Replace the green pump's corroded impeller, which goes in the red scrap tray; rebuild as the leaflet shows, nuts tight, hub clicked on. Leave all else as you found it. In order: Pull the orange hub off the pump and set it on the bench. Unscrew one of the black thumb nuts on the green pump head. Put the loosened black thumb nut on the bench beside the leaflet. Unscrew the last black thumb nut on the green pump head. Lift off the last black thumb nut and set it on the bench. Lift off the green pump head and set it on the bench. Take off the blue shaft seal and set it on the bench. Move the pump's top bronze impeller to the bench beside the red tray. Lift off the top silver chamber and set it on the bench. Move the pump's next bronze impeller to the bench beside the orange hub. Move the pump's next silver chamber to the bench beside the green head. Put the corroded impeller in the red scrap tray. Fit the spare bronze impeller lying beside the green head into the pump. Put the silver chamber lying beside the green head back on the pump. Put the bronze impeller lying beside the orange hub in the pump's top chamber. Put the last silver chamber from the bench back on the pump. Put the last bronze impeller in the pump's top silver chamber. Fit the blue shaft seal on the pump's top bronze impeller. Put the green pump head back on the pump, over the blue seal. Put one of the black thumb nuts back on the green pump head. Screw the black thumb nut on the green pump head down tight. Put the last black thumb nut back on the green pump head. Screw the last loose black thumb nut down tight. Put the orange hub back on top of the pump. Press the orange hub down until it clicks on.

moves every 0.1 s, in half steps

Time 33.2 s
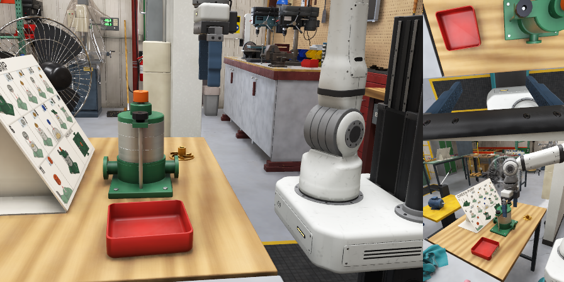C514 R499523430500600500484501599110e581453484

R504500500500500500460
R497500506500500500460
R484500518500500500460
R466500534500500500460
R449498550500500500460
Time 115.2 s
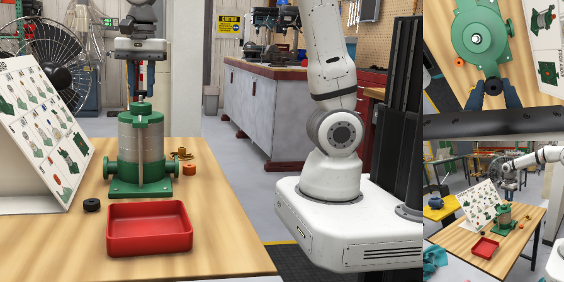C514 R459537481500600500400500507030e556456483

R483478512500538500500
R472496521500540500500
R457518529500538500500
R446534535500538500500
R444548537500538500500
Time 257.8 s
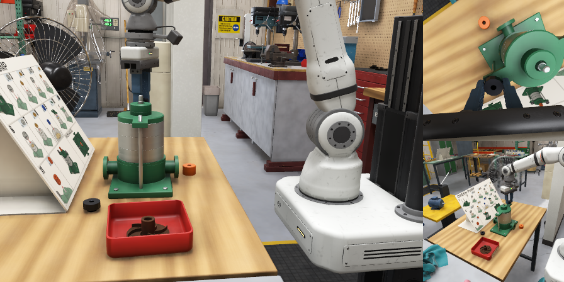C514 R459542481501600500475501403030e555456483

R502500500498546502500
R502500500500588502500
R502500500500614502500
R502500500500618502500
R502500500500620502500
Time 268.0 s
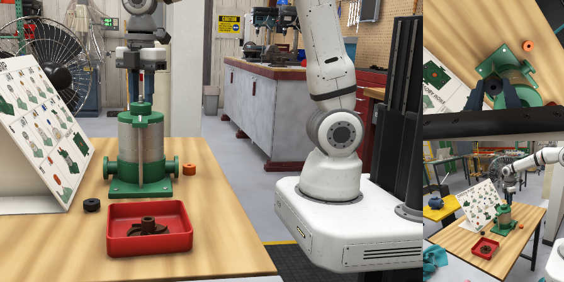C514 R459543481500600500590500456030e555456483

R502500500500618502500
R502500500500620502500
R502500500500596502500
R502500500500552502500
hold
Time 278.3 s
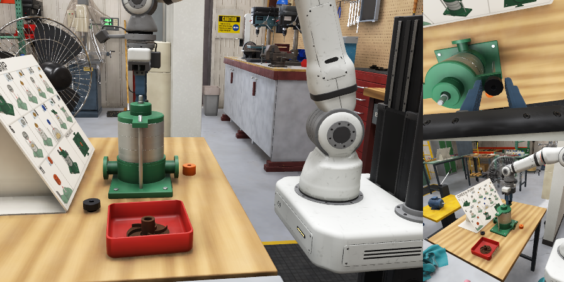C514 R459543481500600500480500598038e554456483

R502502500500382500500
R504500500500382500500
R504500502500380500500
R504500502500380500500
R502500502500380500500
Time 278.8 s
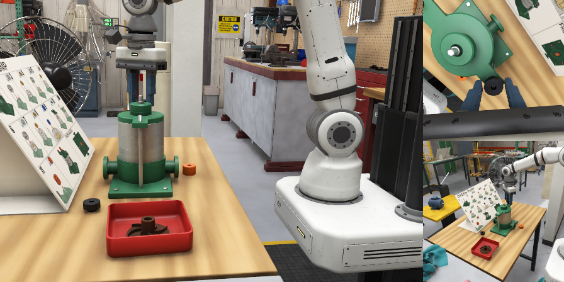C514 R459543481500600500406500534038e555456483

R502502500500380500500
R502500500500382500500
R504500500500382500500
R502500500500380500500
R502502502500380500500
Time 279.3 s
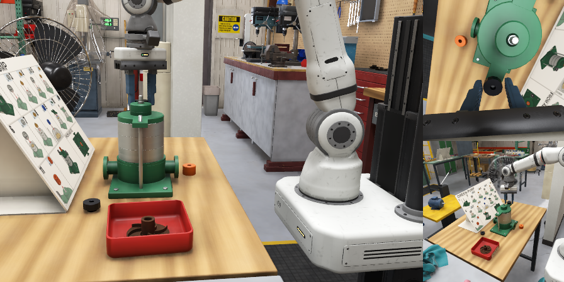C514 R459543481500600500416500445038e554456483

R502500502500380500500
R504500502500406500500
R504500500500448500500
hold
hold
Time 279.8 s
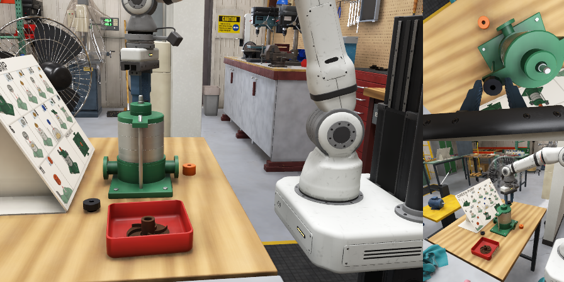C514 R459543481500600500476500403038e554456483

R502500502500502500462
hold
hold
hold
hold
hold
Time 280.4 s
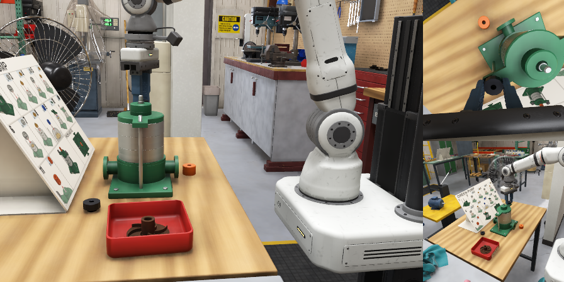C514 R459543481501600500475501403030e554456483

R502500500498522502500
R502502500498564502500
R502502500500598502500
R502502500500610500500
R502502500500612502500
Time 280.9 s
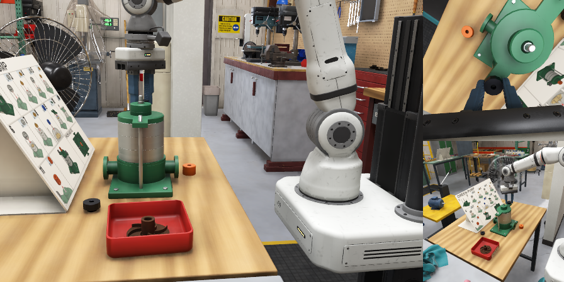C514 R459543481500600500434500424030e554456483

R502502500500612502500
R502502500500612502500
R502502498500612502500
R502502498500612502500
R502502498500612502500
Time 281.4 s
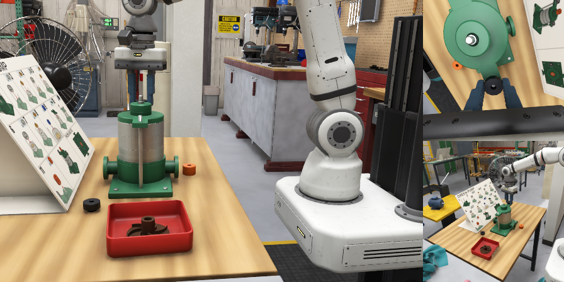C514 R459543481501600500402500520030e554456483

R502502498498612502500
R502502498500612502500
R502502500500612502500
R502502500500612502500
R502502500500612502500
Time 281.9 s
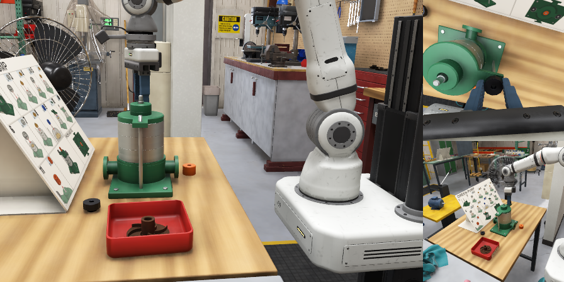C514 R460543481501600500461500592030e554456483

R502502500500612502500
R500502500500612502500
R500502500500612502500
R500502500502606502500
R502502500502596502500
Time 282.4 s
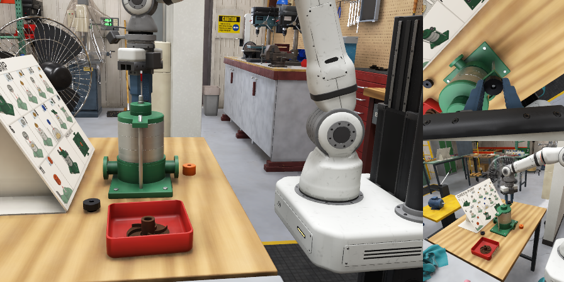C514 R460543481501600499545500589030e554456483

R502502500502582502500
R502502500500570500500
R502500500500558500500
R502500500500548500500
R502500500500534500500
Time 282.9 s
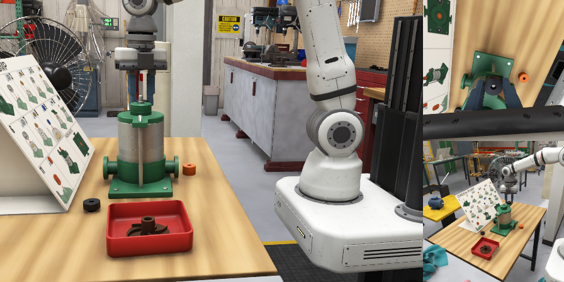C514 R460543481500600500590500543030e555456483

R502500500500518500500
hold
hold
R502500500500500500514
hold
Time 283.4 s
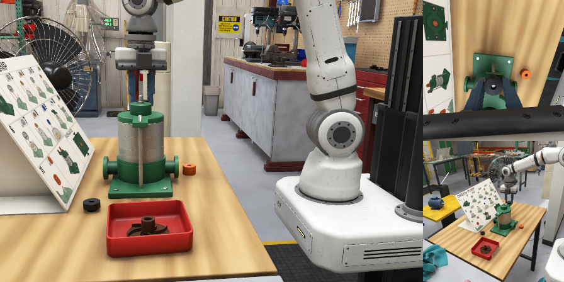C514 R459543481500600500594500535032e555456483

hold
hold
R502498502
R502486502500492500500
R502470502500484500500
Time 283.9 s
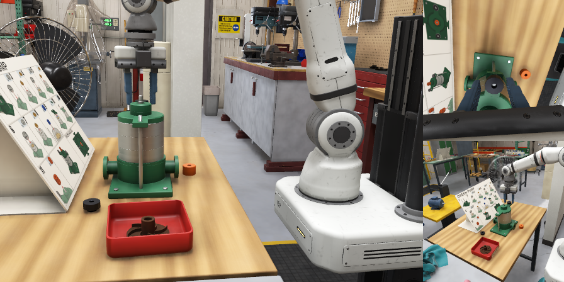C514 R459542481500600500593500537044e555456483

R504448498500472502500
R503432494500466500500
R500430480500462500500
R494442464500460500500
R489464443500460500500
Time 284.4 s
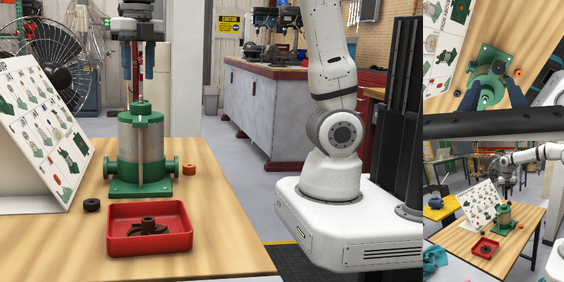C514 R458526476500600500576500564044e557455482

R487482427500460500500
R484502417500460500500
R482514412500460500500
R482522412500462500500
R482526412498462500500
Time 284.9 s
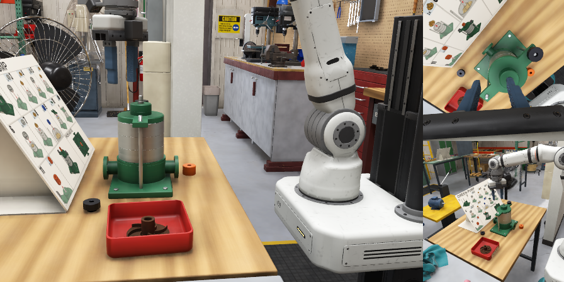C514 R454528455500600501551499586044e551457477

R484534415498462500500
R484540417500460500500
R485550421500460500500
R487554425498460500500
R488562433498462500500
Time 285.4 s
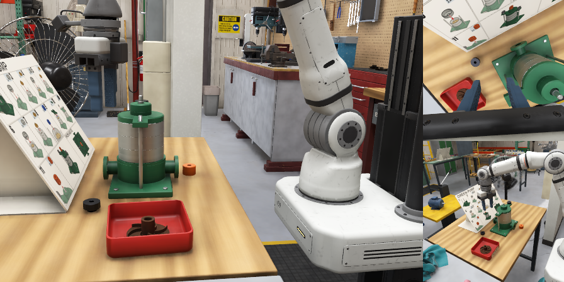C514 R450538436500600500522500598044e542461469

R489570441500462500500
R492580451500462500500
R495584458500460500500
R496586466498460502500
R497588474498462502500
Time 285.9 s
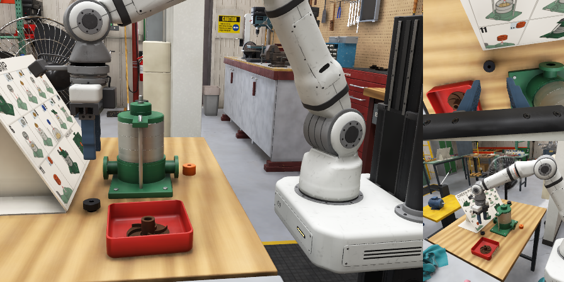C514 R447559423500600500484500599044e533467462

R498586484498468500500
R501580490500474500500
R501566494500482500500
R504548498500490500500
R502524500500496500500
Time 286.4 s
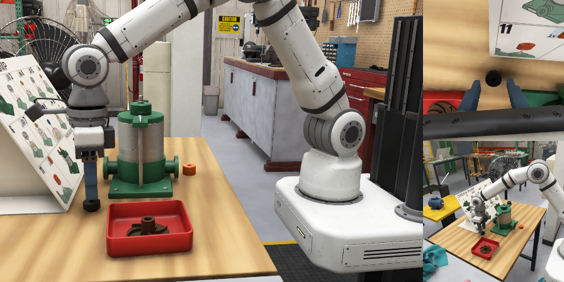C514 R447576421500600500467500595044e526471458

hold
R502500500
hold
hold
R504512502
R504524502
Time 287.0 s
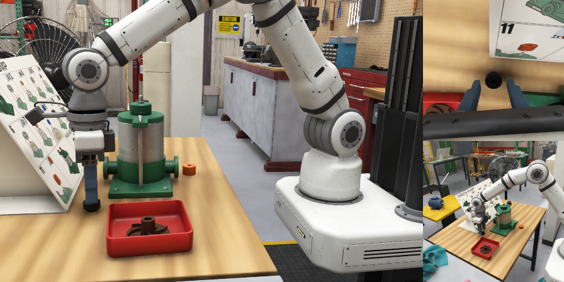C514 R447577421500600500467500595044e526472458

R504532502
R502528500
R504518500
hold
hold
R502498502500500502460
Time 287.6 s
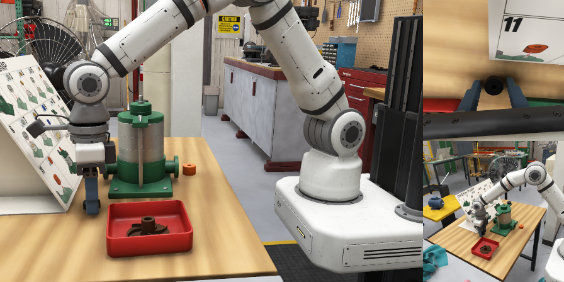C514 R447582421500600500467500595044e524473457

R502500502500500502460
R502500500500500500460
R502502500500500500465
hold
hold
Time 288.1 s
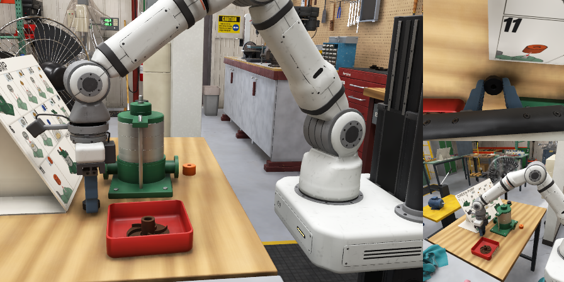C514 R447582421500600500467500595030e524473457

hold
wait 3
R504490500500492500500
R504476500500482500500
R502458500500472500500
R502446502500464500500
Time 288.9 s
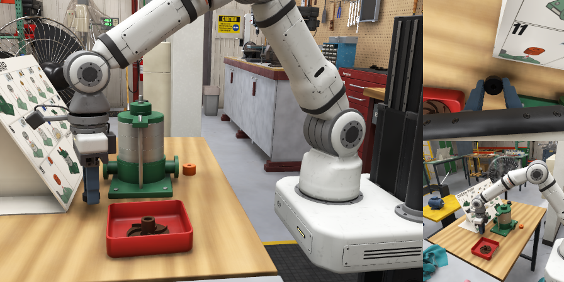C514 R447577421500600500455500589030e526472458

R502436502500460500500
R504432502500460500500
R509432505500460500500
R511432509500460500500
R516432512500460500500
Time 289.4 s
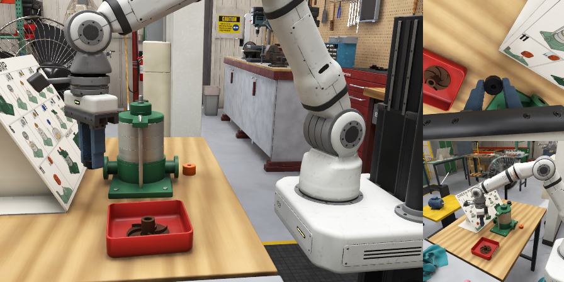C514 R448560422500600500427500568030e532467461

R518434516500460500500
R523438524500458500500
R528440529500460500500
R532444535502460500500
R536448536502460500500
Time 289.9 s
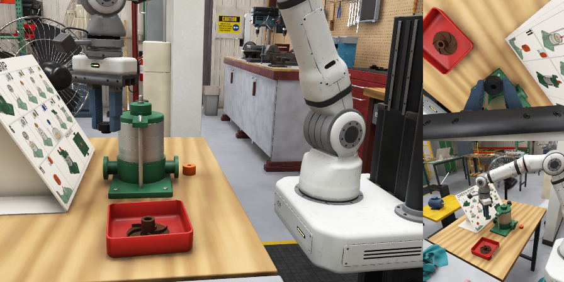C514 R454544429500600500408500538030e541462466

R541454542500458500500
R543460543500460500500
R543466543500460500500
R539474540500460500500
R534484534500466500500
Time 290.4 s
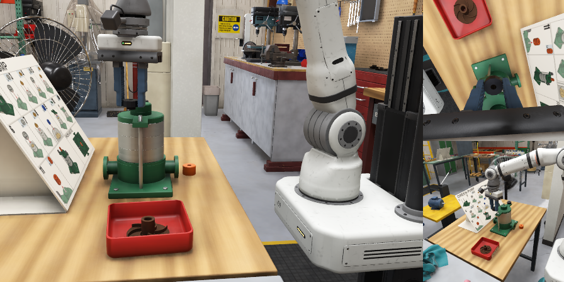C514 R463536439500600499400500504030e553457473

R527494527502472500500
R518506518502482500500
R511512509500490500500
R506512503
hold
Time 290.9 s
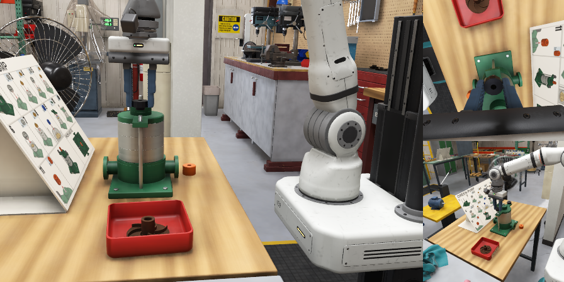C514 R466537443500600500400500492030e557456475

hold
hold
R502508502
R502516502
R502520502
R504518500
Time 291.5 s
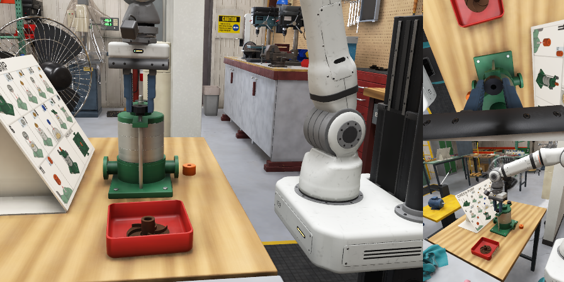C514 R466540443500600500400500493030e557456475

R504516500
R504516500
hold
hold
R504506500500542500500
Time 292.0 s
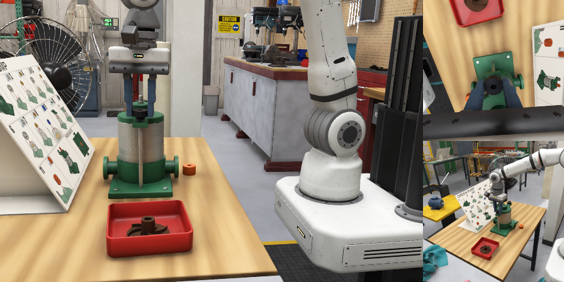C514 R466542443500600500400500493030e556456474

R504506500500584500500
R504506500500608500500
R502506500500610500500
R502506500500612500500
R502506502500612500500
